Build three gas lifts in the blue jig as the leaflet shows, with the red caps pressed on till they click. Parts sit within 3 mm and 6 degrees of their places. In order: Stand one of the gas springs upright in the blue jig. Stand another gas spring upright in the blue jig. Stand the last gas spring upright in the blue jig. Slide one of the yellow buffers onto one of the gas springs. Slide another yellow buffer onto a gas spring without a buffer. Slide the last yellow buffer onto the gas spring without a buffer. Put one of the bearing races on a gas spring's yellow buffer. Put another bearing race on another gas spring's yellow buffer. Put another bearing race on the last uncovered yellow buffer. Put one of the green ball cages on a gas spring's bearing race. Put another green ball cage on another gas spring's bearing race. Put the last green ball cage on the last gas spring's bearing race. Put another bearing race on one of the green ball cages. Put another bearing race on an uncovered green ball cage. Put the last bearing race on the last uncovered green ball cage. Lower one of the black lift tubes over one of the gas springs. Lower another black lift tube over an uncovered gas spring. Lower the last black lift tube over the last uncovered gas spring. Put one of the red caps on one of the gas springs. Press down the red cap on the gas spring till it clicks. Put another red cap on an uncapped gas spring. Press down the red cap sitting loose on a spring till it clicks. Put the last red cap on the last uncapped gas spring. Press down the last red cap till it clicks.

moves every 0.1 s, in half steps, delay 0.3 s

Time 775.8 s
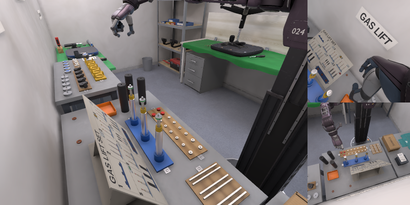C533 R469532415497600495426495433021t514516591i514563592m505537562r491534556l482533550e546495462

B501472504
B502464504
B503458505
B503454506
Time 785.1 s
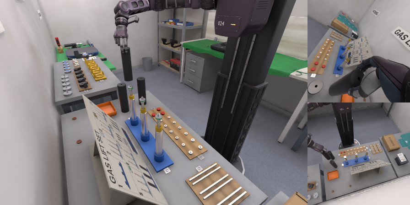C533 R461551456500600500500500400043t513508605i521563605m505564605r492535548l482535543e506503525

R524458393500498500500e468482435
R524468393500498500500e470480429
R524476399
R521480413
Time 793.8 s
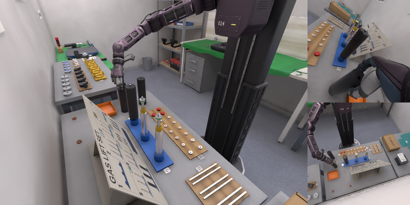C533 R451602448500600500498500400045t513510605i520567606m505567605r491534555l482533549e500528502

Rr500500498
Rr500500498l500500498
hold
R500498498r500500498l500500498
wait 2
Rr500501498l500501499
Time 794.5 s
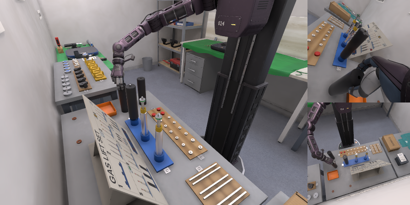C533 R451602448500600500498500400043t513511604i520566605m505566605r492534551l482533545e500528501

hold
hold
R504492498
R506486498r500501499l500501499
R510470494
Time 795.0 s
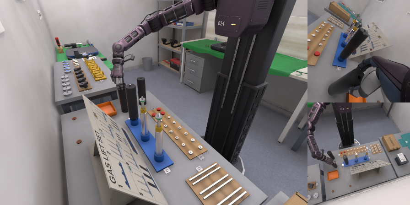C533 R451602448500600500498500400043t513511604i520566605m505566605r492535548l482534544e500529501

R518452489
R533436481
R545422474500498500500e497446538
R557414466
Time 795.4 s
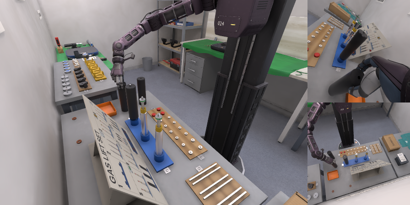C533 R453597447500600500498500400043t513511604i520566605m505566605r492536547l482535543e500525505

R563414460
R567416458498498500500
R570416456
R570416456500498498500
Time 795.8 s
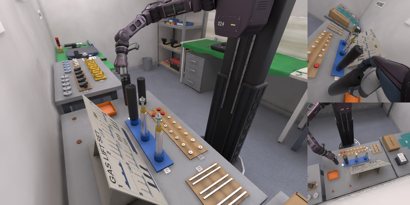C533 R463582441500600500499500400043t513511604i520566605m505566605r492536547l482535543e500515512

R570416454500498498500
R568416450e492462490
R562418446500498500500e489460480
R556420438
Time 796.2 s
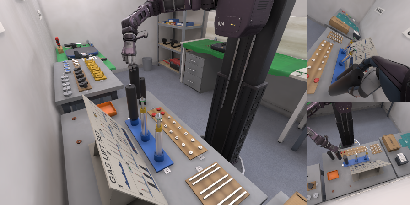C533 R478563431500600500500500400043t513511604i520566605m505566605r492536547l482535543e500507514

R548426430500496498500
R537432419
R525438411
R511448406500498500500t502524495i498489498l500501500
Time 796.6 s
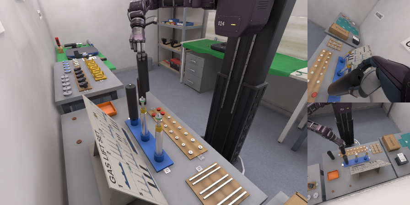C533 R488549418500600500502500400043t513511604i520566605m505566605r492536547l482535543e497500508

R501456404e487474411
R493464410
R489472418498498502500
R488480434
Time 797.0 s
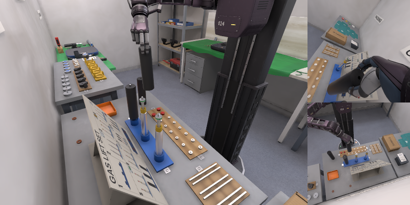C533 R489540402500600501504501400043t513511604i520566605m505566605r492536547l482535543e493495490

R492488454
R497490472
R500492486
R502494494
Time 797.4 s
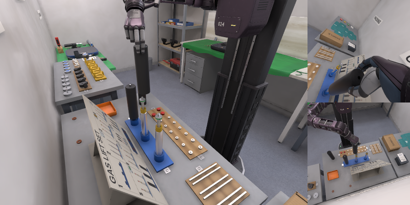C533 R486536388500600500505500400043t514511605i520566605m505566605r492536547l482535543e493494477

hold
hold
hold
hold
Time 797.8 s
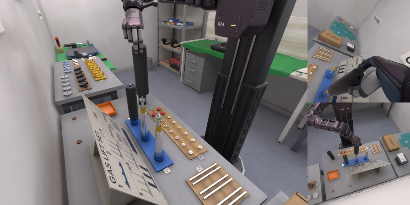C533 R486536386500600500504500400043t514511605i520566605m505566605r492536547l482535543e493494475

hold
R504498500
hold
hold
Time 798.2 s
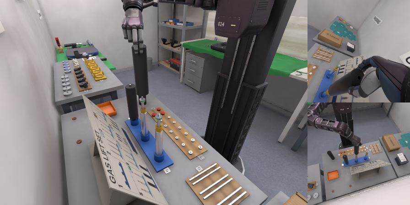C533 R486536386500600500504500400043t514511605i520566605m505566605r492536547l482535543e493494475

hold
R506512500500500502500
R506528502500500504500
R506536502
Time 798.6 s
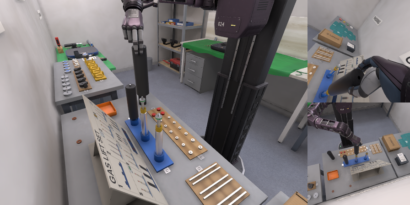C533 R486536386500600500504500400043t514511605i520566605m505566605r492536547l482535543e493494475

R504536500t500524495m500487496
R504538500e498516496
R504542498e500516500
R504546498e498520498
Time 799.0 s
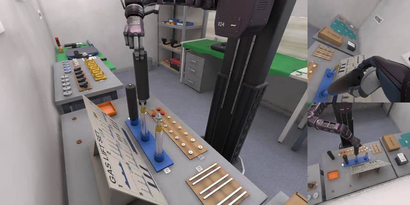C533 R486543386498600500504500400043t514511605i520566605m505566605r492536547l482535543e493497475

R504550500e500526498
R504544500
R504542500
R504540498
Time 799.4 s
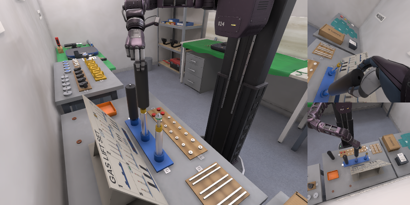C533 R486553386498600500504500400043t513511605i520566605m505566605r492536547l482535543e492501475

R504546500
R504562500
R504576500
R502580500
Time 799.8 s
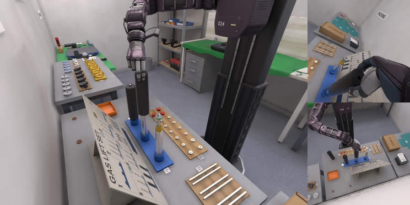C533 R486563386498600500505500400043t513511605i520566605m505566605r492536547l482535543e493507474

R502576500e508540486
R504560500e506530486
R504542500e506524492
R504528500e504518494
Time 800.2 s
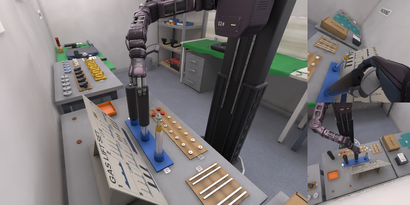C533 R486581386498600500505500400043t513511605i520566605m505566605r492536547l482535543e494516472

R504522500t500518497i499492499m500490497
R504512498t500506500i500497500m500496500
Rt500499500i500501500m500501500
R504498500t500497500i500503500m500503500
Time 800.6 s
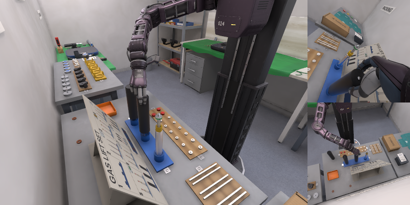C533 R486587386498600500505500400043t513511605i519566605m505566605r492536547l482535543e495520471

Rt500496500i500505500m500505500
Rt500490500i500512500m500512500r500500501l501498502
R502500500t500492500i500509500m500510500r500498506l500499502
Rt500495500m500505500l500499504
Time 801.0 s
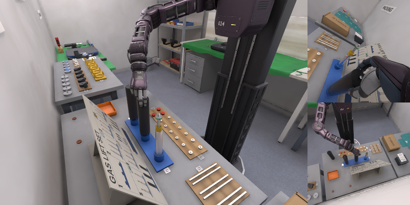C533 R486587386498600499504499400051t513507605i520570605m505571606r492536547l482535543e495520470

Rr500499503l500499503
R504486500t500501500r500500502l501498503
R504464500r500500502l501499503
R502438500l500500503
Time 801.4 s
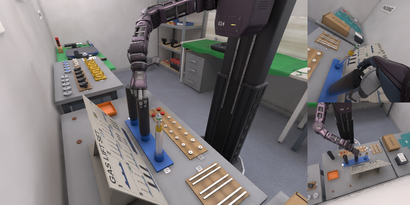C533 R486587386498600500504500400066t512500605i520578605m505578606r492534553l482534546e496521470

R502412498r500500502l500500502
R502404512e487440524
R501412536e488442544
R496436568502502500500e493458574
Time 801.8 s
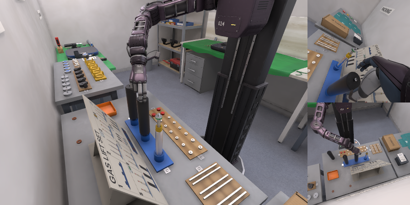C533 R486576386498600499504500400064t513501605i520578605m505578606r492534555l482533550e494515473

R493460592500502498500
R492480608500502498500
R492492610
R492498610
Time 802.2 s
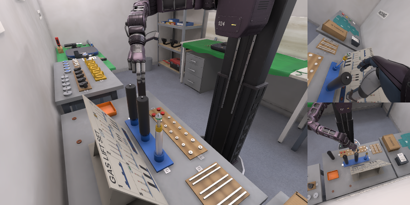C533 R485562398498600500503500400064t513501605i520578605m505578606r492534555l482533550e492506486

R492500610502502498500
R492500610
R490498612e541490593
R490502610
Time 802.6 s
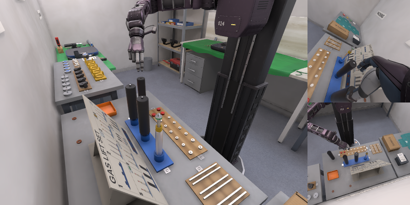C533 R483562424499600500502500400064t513501605i520578605m505578606r492534555l482533550e497506507

R490504610500502500500
R492516608
R492532604
R493554592502502498500
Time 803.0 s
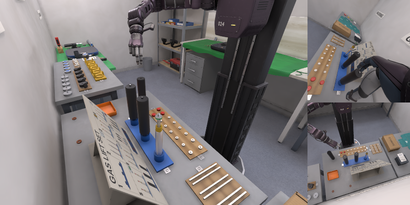C533 R480562446499600499501499400064t513501605i520578605m505578606r492534555l482533550e506505525

R493574576
R494588554
R497594532500502500500
R500582514
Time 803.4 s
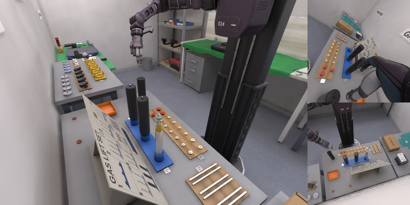C533 R479572463500600500500500400064t513501605i520578605m505578606r492534555l482533550e514507536

R502562506
R502534502
R502514498
hold
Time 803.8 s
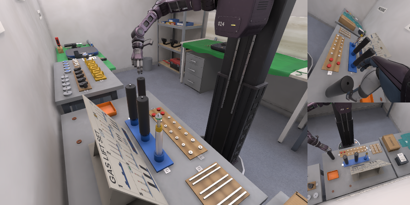C533 R478590468500600499499499400064t513501605i520578605m505578606r492534555l482533550e513511534

hold
hold
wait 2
R500498498
hold
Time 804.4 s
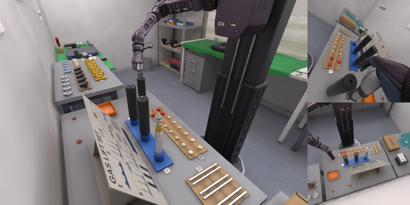C533 R478590468500600499499499400064t513501605i520578605m505578606r492534555l482533550e513512533

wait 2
R500516496502502500500e490498490
R498532494e487510482
R498540492e489518482
R500544496e491520484
R500536498e492520486
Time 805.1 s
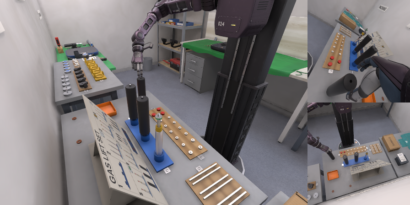C533 R478592468500600500498500400064t513501605i520578605m505578606r492534555l482533550e511513531

R500526498t500504500i500495500m500496500
R504514498
Ri500495500m500495500
R502500498t500504500i500495500m500495500
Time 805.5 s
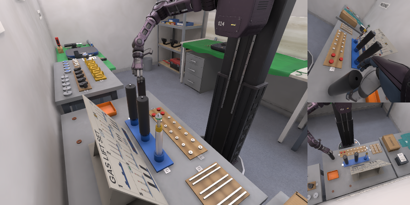C533 R477600467500600500498500400064t513501605i520578605m505578606r492534555l482533550e510516529

Ri500495500m500495500
Rt500504500i500495500m500495500
Rt500503500i500495500m500495500
Rt500504500i500495500m501494500
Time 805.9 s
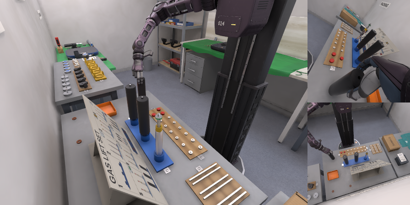C533 R477602467500600500498500400053t513506605i520571605m505571606r492534555l482533550e510517528

Rt500499500i500498500m501494499
Rt500504500m500498499
Rt501514498i500495499m500495498r500500498l500501498
Rt501524497i499491499m499492498l501500498
Rt501523496i499489498m500489497r500500497
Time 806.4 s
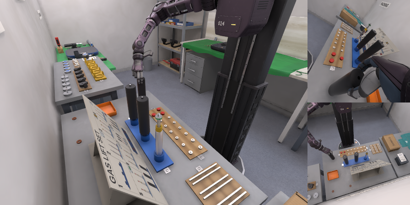C533 R477602467500600500498500400044t513509605i520566605m505566605r492534555l482533549e510517528

Rt501523496i499487498m500486497l501500498
Rr500500498
Rr500500498l500500498
Rt502524495r500500498l500500498
R502492498
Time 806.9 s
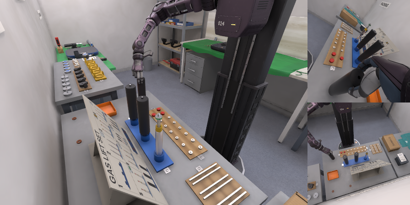C533 R477602467500600500498500400043t512510605i520565605m505565606r492534552l483533547e510517528

R504486496r500500498l500500498
R506470488
R511454476
R517440459500498500500r500501498l500501499
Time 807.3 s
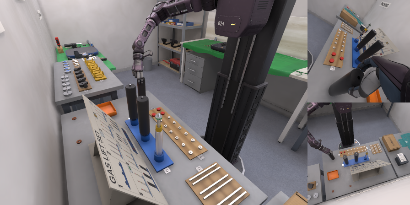C533 R477601467500600500498500400043t513510605i521565605m505565606r492534550l482533545e510516529

R524428443
R530422429
R535424421500498500500
R535426415r499501499l500501499e477476473
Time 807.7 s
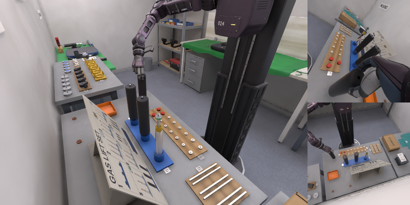C533 R481589458500600500499500400043t513510605i521565605m505565606r492534548l482534543e509512529

R535426413e471476461
R537428413e471476459
R537428413500498500500e470476451
R537428413
